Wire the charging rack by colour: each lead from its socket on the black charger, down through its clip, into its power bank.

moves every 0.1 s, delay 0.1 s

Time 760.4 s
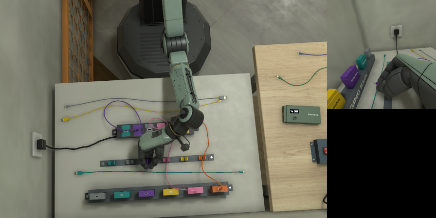C578 R486844266488572432401495512000t519547648i523566649m508554576r484551587e512839384

Rr500501503
Rr500501504
Rr501497500
Rr501500502
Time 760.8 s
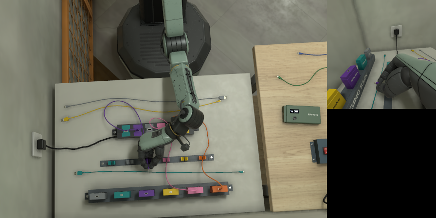C578 R486844266488572432401495512000t519547648i523566649m508554576r485551591e512839384

Rr500501504
Rr500501504
Rr500501504
Rr500502504
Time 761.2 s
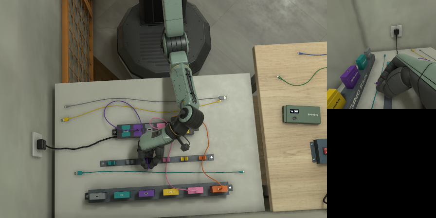C578 R486844266488572432401495512000t519547648i523566649m508554576r485551595e512839384

hold
Rr500502504
Rr500502504
hold
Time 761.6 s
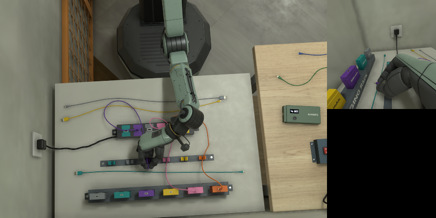C578 R486844266488572432401495512000t519547648i523566649m508554576r485554600e512839384

hold
Rr501497500
hold
hold
Rr500498500
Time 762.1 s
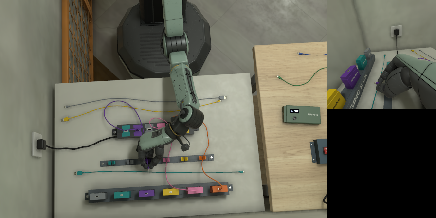C578 R486844266488572432401495512000t519547648i523566649m508554576r486551601e512839384

Rr500498501
hold
Rr500499501
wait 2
R500504499499500500500
R500508499498501500500
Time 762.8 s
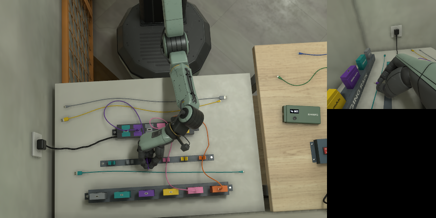C578 R487844266488571431401495512000t519547648i523566649m508554576r486550602e512839384

R500511499498501500500
R501512499498500500500
R501510499
R500507499
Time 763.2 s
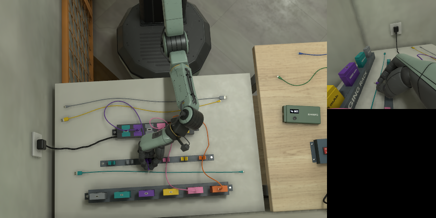C578 R487849265487570429401495513000t519547648i523566649m508554576r486550602e512841386

R500506499
R500506499
R500504498
R499503498
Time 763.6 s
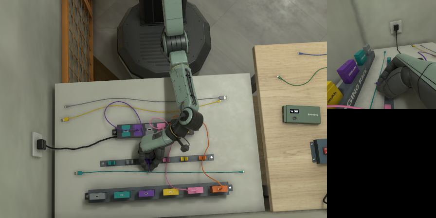C578 R487851265487570429401495513000t519547648i523566649m508554576r486550602e512841386

R499502498
R499502499
hold
hold
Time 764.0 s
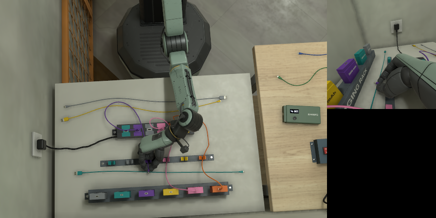C578 R486852264487570429401495513000t519547648i523566649m508554576r486549602e512840385

R499500499500501500500
R498500499501501500500
R498500499503501500500
R498500499504501500500
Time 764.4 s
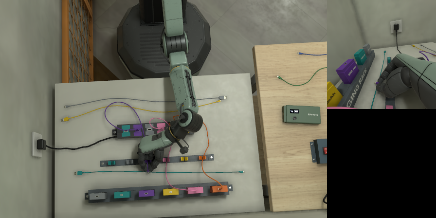C578 R486852264486572432401495515000t519547648i523566649m508554576r486549602e512839384

R498499498504501499500
R497499498506501499500
R497499498508502499500
R497498497508502499500
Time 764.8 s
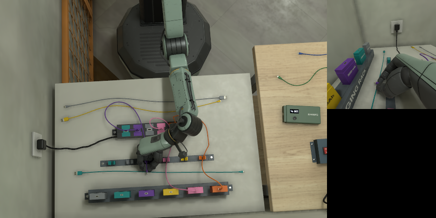C578 R485852264486577438401495516000t519547648i523566649m508554576r486549602e512835379

R497499497507502499500
R498499498507502499500
R499499499
hold
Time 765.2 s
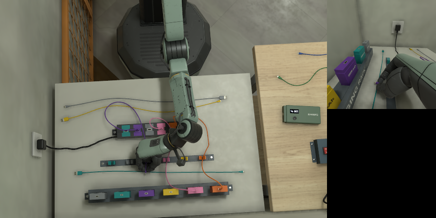C578 R484852263486583446402495518000t519547648i523566649m508554576r486549602e512831375

hold
R498499496501502500500
R496499492501504500500
R495499488501505499500r500500502
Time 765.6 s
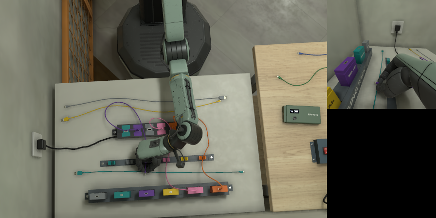C578 R483852263483584448403495522000t519547648i523566649m508554576r486549601e512828373

R493497483502505499500
R490494478501505500500r500501503
R487489473500504500500
R487490481501504500500
